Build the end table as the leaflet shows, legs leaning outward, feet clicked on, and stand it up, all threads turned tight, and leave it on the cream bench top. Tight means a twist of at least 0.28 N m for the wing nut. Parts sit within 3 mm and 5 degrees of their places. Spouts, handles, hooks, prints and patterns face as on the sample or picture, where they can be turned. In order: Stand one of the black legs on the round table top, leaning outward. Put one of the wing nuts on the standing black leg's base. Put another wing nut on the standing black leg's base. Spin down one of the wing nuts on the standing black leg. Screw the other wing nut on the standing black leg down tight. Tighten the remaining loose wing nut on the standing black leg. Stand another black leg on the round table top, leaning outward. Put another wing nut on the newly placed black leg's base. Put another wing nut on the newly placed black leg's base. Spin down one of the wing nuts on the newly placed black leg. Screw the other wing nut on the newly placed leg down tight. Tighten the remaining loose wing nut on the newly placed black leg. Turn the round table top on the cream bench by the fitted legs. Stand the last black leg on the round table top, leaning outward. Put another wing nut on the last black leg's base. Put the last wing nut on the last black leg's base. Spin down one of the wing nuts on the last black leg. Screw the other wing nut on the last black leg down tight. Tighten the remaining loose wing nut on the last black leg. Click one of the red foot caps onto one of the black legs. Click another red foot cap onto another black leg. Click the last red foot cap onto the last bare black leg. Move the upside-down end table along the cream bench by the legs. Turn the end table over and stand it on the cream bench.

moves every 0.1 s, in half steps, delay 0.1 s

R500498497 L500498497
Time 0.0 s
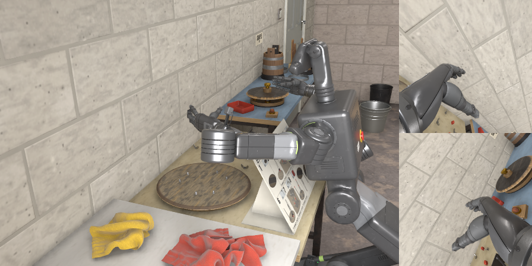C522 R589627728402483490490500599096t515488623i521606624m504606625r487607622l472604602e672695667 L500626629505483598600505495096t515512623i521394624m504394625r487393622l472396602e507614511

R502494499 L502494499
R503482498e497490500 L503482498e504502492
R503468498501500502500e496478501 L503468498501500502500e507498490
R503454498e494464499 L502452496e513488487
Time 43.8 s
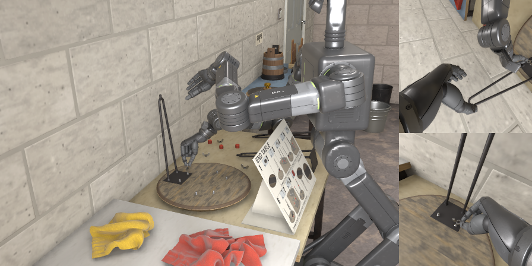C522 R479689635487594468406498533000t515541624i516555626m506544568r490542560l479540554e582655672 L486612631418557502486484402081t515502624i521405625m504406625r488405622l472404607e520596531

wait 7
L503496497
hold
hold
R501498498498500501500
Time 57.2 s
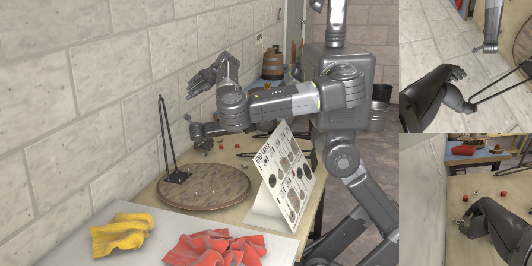C522 R490702709462580547579501562007t515531624i516563625m507544574r490540566l479539559e564650663 L486612630418557502486484402081t515502624i521405625m504406625r488405622l472404607e520596531

hold
hold
hold
R501494498501500498500
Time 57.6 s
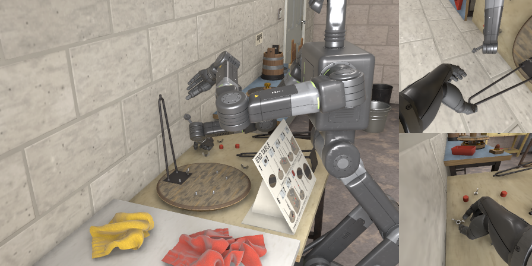C522 R490702709462580547579501561007t515531624i516563625m507544574r490540566l479539559e564650663 L486612630418557502486484402081t515502624i521405625m504406625r488405622l472404607e520596531

Rt500502500i500498500
R501494498t500504500i500496500
Ri500496500
Rt500504500i500495500
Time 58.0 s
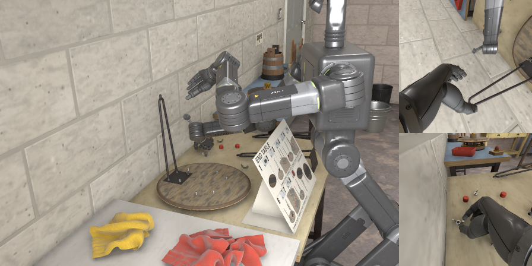C522 R490701709463580547579500562003t515534624i516560625m507544574r490540566l479539559e564650663 L486612630418557502486484402081t515502624i521405625m504406625r488405622l472404607e520596531

R502496499t500504500i501495500
Ri501495500
Rt500504500i501495500
Rt500504500i500495500
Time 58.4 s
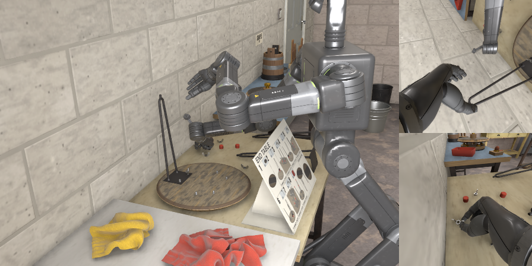C522 R490701709463580547579500562000t515538624i517554626m507544574r490540566l479539559e564650663 L486612630418557502486484402081t515502624i521405625m504406625r488405622l472404607e520596531

Rt500501499i500498499
Rt501504498i501495497m500500498r500500498l500500499
Ri501496498m500500497r500500497l500500497
Rt501508498i501495498m500500497
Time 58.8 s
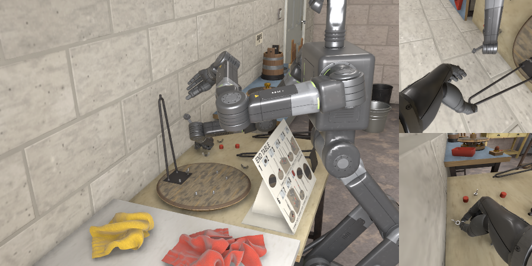C522 R490701709463580547579500561000t515538624i517553625m507544572r490540564l479539557e564650663 L486612630418557502486484402081t515502624i521405625m504406625r488405622l472404607e520596531

Rt500507499m500500497r500500497l500500498
Rt500506499m500500497l500501498
hold
Ri501493498r499501498
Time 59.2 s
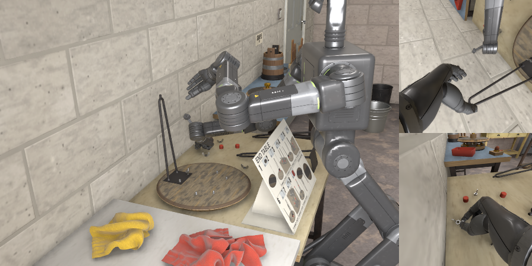C522 R490701709463580547579500561000t515539624i517553626m507544568r490540562l479540555e564650663 L486612630418557502486484402081t515502624i521405625m504406625r488405622l472404607e520596531

R503484497500494500500
R509464493500480500500
R512440491500464500500
R512424482500450500500
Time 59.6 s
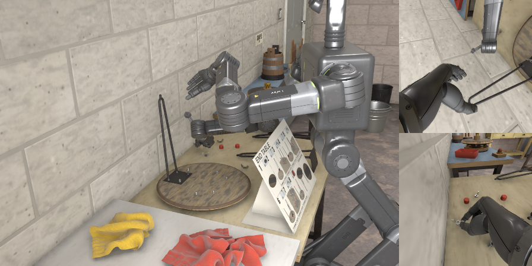C522 R491696708458580543571500570000t515539625i517553626m507544568r490541561l478540555e570652666 L486612630418557502486484402081t515502624i521405625m504406625r488405622l472404607e520596531

R506416476500442500500
R500414469502436499500e569500562
R495418468502434499500e562490568
R493430467500434500500e556482568
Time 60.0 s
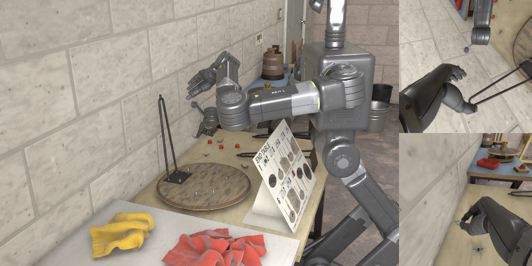C522 R490680702445580523538499592000t515539625i517553626m507544568r490541561l478540555e584653678 L486612630418557502486484402081t515502624i521405625m504406625r488405622l472404607e520596531

R493444467498434501500e555478564
R493460469500434500500e552472562
R493476469500434500500e550468563
R492492469500432500500e548462561
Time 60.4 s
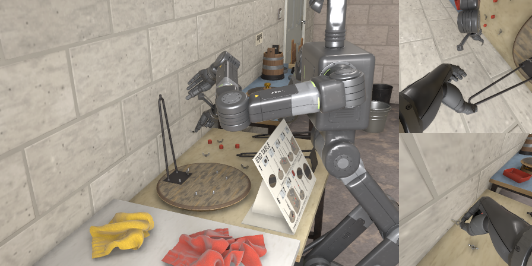C522 R488672695441581494490500599000t515539625i517553626m507544568r490541561l478540555e594649689 L486612630418557502486484402081t515502624i521405625m504406625r488405622l472404607e520596531

R492508469498432501500e544460561
R492524469498434501500e536456556
R491542467498434501500
R489558468500434500500
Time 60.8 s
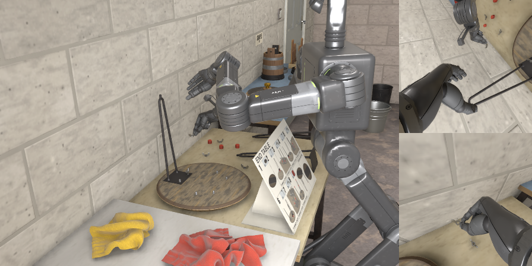C522 R487678687450581469448500585000t515539625i517553626m507544568r490541561l478540555e600641700 L486612630418557502486484402081t515502624i521405625m504406625r488405622l472404607e520596531

R489572468500434500500
R490582470498436501500
R492580477498446501500
R494574485500462500500
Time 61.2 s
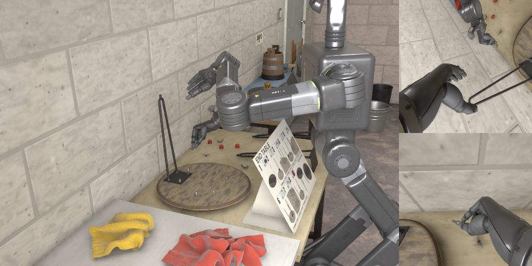C522 R485693681466580452419501559000t515539625i517553626m507544568r490541561l478540555e597634706 L486612630418557502486484402081t515502624i521405625m504406625r488405622l472404607e520596531

R496558493500478500500
R499542496500490500500
R501522498
hold
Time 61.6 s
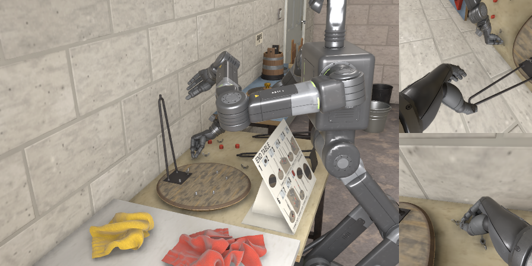C522 R485701681469580449415501553000t515539625i517553626m507544568r490541561l478540555e593633706 L486612630418557502486484402081t515502624i521405625m504406625r488405622l472404607e520596531

R501500498
R500498500500500500500
hold
hold
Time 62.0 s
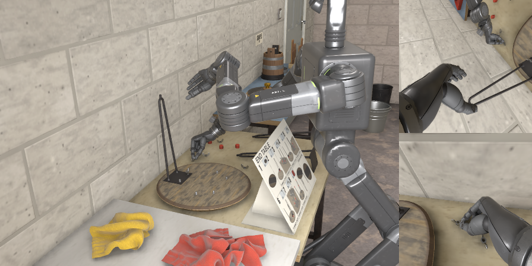C522 R485701681469580449415501553000t515539625i517553626m507544568r490541561l478540555e593633705 L486612630418557502486484402081t515502624i521405625m504406625r488405622l472404607e520596531

hold
Rt501504499i501495499m500500499
Rt500501500i500498500m500500499
R501498498t500499500i500501500m500500501
Rt500499500i500501500m500500501
Rt500499500i500503500
